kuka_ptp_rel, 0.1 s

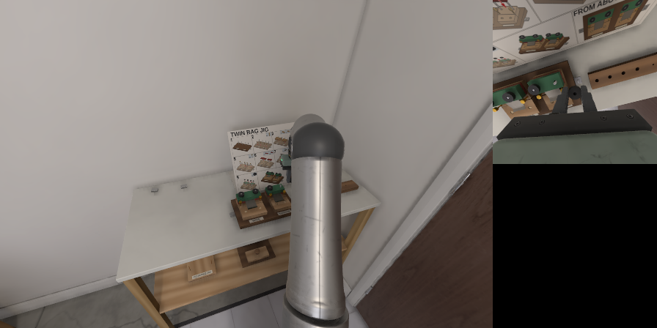R joints 22 39 -6 80 5 61 -17, 578 -268 112, 1 0 -100, -22 -98 0, 23. Torso joints 451. Base. Camera 15 123 678, 77 -25 -59, -31 -95 0

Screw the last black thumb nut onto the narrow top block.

PTP_REL {A1 -0.50, A2 -0.24, A3 0.81, A4 0.74, A5 -0.50, A6 -1.00, A7 -1.81}
GRIP(13.9)
